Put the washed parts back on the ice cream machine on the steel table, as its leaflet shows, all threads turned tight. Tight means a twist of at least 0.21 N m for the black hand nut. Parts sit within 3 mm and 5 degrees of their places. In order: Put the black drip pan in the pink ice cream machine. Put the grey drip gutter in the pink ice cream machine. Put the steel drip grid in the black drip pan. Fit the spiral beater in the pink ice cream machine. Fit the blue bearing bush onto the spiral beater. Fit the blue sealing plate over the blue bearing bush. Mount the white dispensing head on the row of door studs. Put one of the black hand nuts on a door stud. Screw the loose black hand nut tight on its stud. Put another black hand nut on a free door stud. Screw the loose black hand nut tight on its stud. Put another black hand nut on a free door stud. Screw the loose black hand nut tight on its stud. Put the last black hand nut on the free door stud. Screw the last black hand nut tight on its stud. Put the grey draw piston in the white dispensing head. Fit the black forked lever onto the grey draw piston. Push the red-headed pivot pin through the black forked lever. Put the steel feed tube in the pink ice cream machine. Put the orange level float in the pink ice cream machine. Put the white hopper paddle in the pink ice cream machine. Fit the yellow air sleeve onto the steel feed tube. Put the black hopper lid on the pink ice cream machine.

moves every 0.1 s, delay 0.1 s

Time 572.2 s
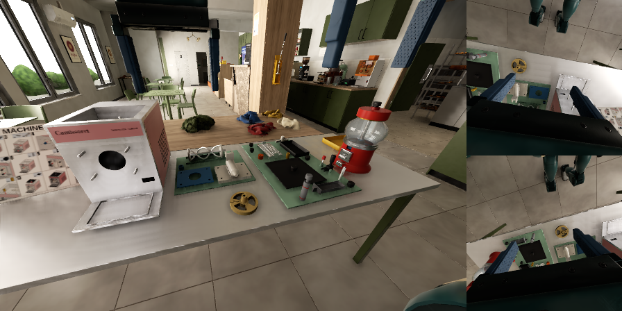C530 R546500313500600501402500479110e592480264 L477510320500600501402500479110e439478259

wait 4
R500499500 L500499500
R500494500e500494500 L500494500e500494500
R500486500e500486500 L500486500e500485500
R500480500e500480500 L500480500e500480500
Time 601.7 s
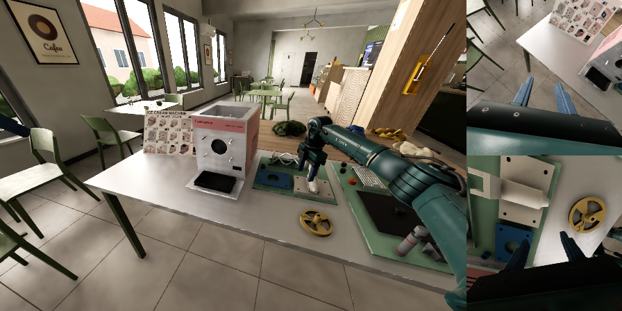C530 R576600380499600500520500402062e595553308 L381531327487576563598500520043e369518225

hold
hold
hold
B500499496
B499495486
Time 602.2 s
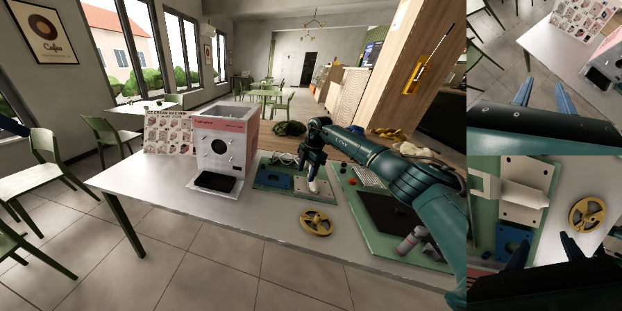C530 R576600381500600501520501402062e595553309 L381531327487576563598500520043e369518224

B498490472
B496485459
B494482447
B493479438
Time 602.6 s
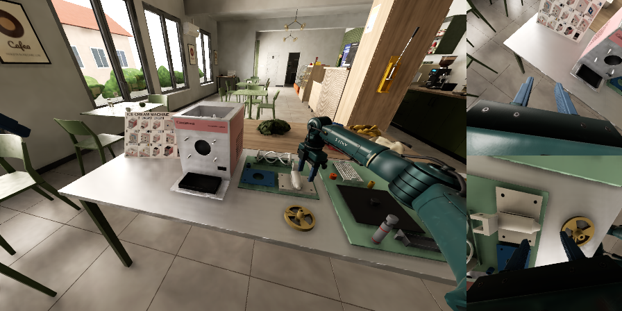C530 R576600380500600500520500402062e595553308 L381531327487576563598500520043e369518225

B492477431
B492476429
B492476429
B493477432
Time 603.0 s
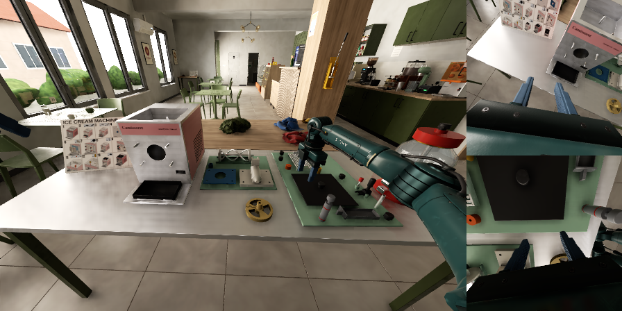C530 R576600380500600501520501402062e595553308 L381531327487577563598500520043e369518225

B493479438
B494483449
B496487460
B498491473
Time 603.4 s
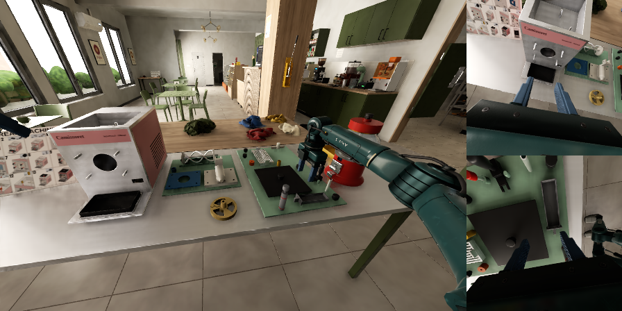C530 R576600381499600501520501402062e595553308 L381531327486576563598501521043e369518225

B499496488
hold
hold
hold
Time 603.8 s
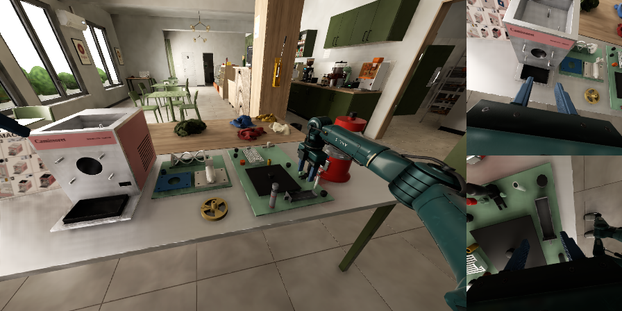C530 R576600381500600501520501402062e596553309 L381531327487576563598500520043e370518225

hold
hold
hold
R501513499
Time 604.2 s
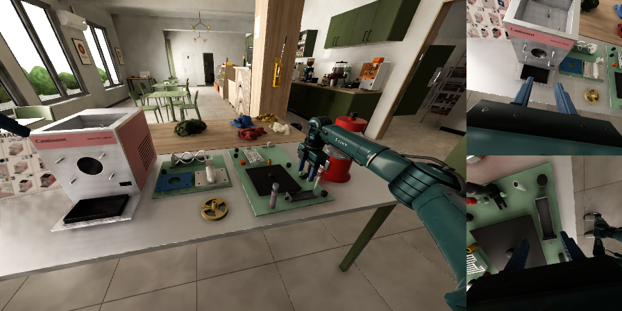C530 R576601381500600501520501402062e595553308 L381531327487576563598500520043e369518225

R502527498
R503532497
R502529498500501500500
R501518499
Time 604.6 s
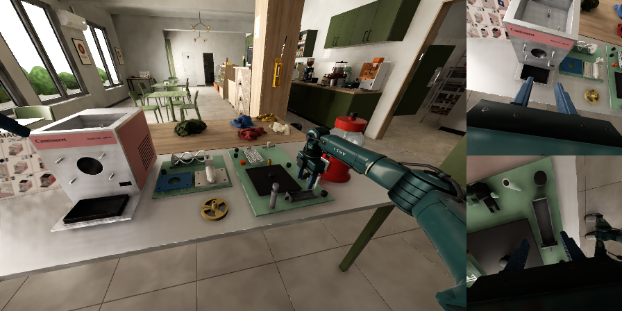C530 R577613380500600500519500402062e596558307 L381531327487576563598500520043e369518225

hold
hold
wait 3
R499500499
hold
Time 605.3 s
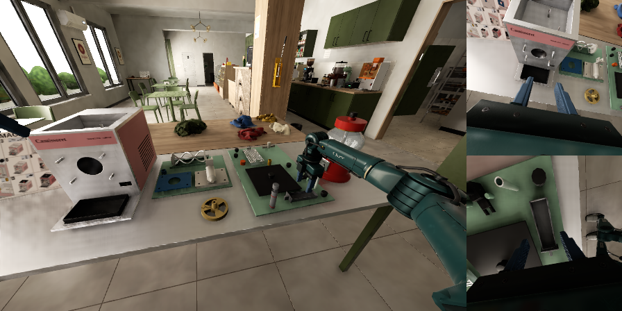C530 R577614380500600500519501402062e596559307 L381531327487576563598500520043e369518225

R500500500
hold
hold
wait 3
R500511499500500500495
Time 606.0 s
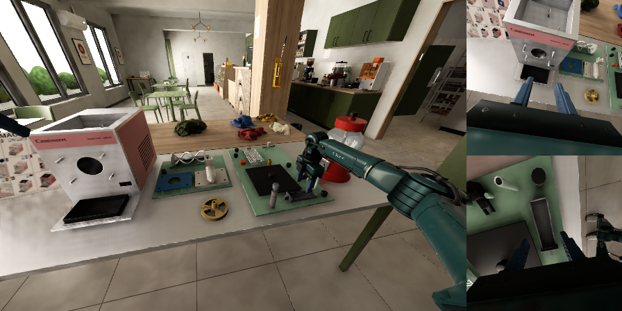C530 R576615380500600501519501402062e596559307 L381531327487576563598500520043e369518225

R500521499500500499492
R501523499
R501520499499500500500
R500516500
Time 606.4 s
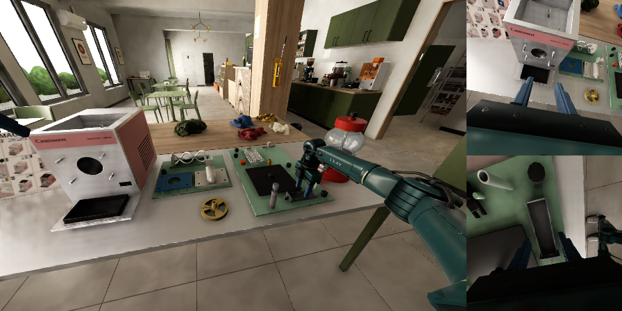C530 R577623379501600500519500402054e595562307 L381531327487576563598500520043e369518225

R500513500
R500512500
R500510500
R500506500
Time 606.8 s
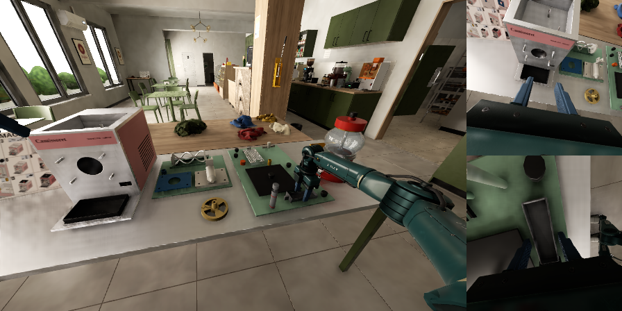C530 R577629379500600499519499402054e594564307 L381531327487576563598500520043e369518225

hold
hold
R500500500500500500460
R500500500500500500460
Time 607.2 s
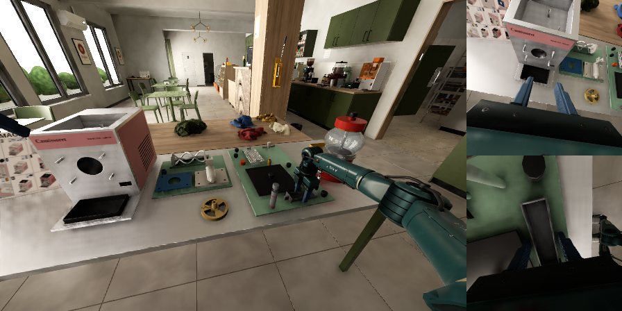C530 R577629379500600499519499402049e593564307 L381531327487576563598500520043e369518225

R500500500500500500460
R500500500500500500460
hold
hold
R500488500501500500500
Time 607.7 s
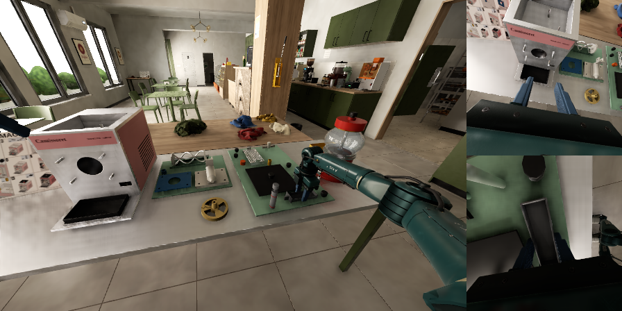C530 R577629379500600499519499402040e593565307 L381531327487576563598500520043e369518225

R500477500501499500500
R499474501500494500500
R496478503500487501500
R494484504500482500500
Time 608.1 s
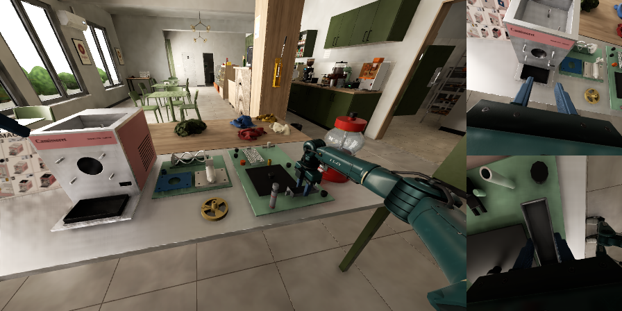C530 R576619380500600500529500404040e595561307 L381531327487576563598500520043e369518225

R493490504500478500500
R492494504500473500500
R492494505500469500500
R492495505500468500500
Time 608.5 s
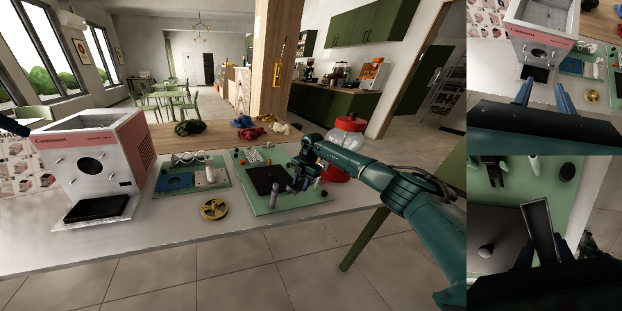C530 R573616382500600500564500423040e593559309 L381531327487576563598500520043e369518225

R491496505500469500500
R495497503500481500500
hold
R500500500
